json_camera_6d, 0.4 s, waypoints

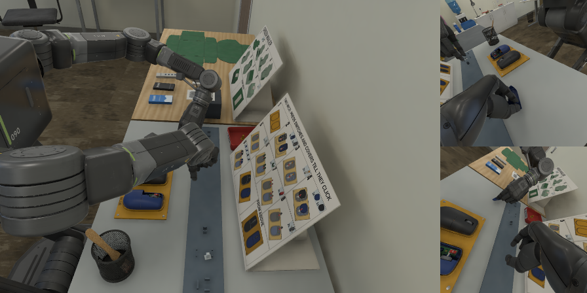R -67 72 815, -7 75 66, 19 -64 75, 11, tips 15 28 124, 15 65 125, 6 44 75, -10 40 66, -21 39 60. L -144 -41 1044, -39 65 65, 22 -62 75, 0, tips 14 -39 125, 17 -55 126, 7 -43 69, -10 -41 62, -21 -40 56. Base. Camera 1493, 7 -76 -65
{"right": {"position": [-0.067, 0.072, 0.815], "rotation": [-0.979, -0.180, 0.094, 0.189, -0.636, 0.748], "gripper": 0.011, "thumb": [0.015, 0.028, 0.124], "index": [0.015, 0.065, 0.125], "middle": [0.006, 0.044, 0.075], "ring": [-0.010, 0.040, 0.066], "little": [-0.021, 0.039, 0.060]}, "left": {"position": [-0.144, -0.041, 1.044], "rotation": [-0.894, -0.438, -0.097, 0.223, -0.622, 0.751], "gripper": 0.000, "thumb": [0.014, -0.039, 0.125], "index": [0.017, -0.055, 0.126], "middle": [0.007, -0.043, 0.069], "ring": [-0.010, -0.041, 0.062], "little": [-0.021, -0.040, 0.056]}, "base": [0.000, 0.000, 0.000]}

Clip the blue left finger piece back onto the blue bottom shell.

{"right": {"position": [-0.067, 0.072, 0.815], "rotation": [-0.979, -0.180, 0.094, 0.189, -0.637, 0.748], "gripper": 0.011, "thumb": [0.014, 0.028, 0.124], "index": [0.015, 0.065, 0.126], "middle": [0.006, 0.044, 0.075], "ring": [-0.010, 0.040, 0.066], "little": [-0.021, 0.039, 0.059]}, "left": {"position": [-0.145, -0.036, 1.034], "rotation": [-0.975, -0.195, -0.104, 0.049, -0.648, 0.760], "gripper": 0.000, "thumb": [0.016, -0.047, 0.123], "index": [0.017, -0.049, 0.124], "middle": [0.007, -0.043, 0.068], "ring": [-0.010, -0.041, 0.062], "little": [-0.021, -0.040, 0.055]}, "base": [0.000, 0.000, 0.000]}
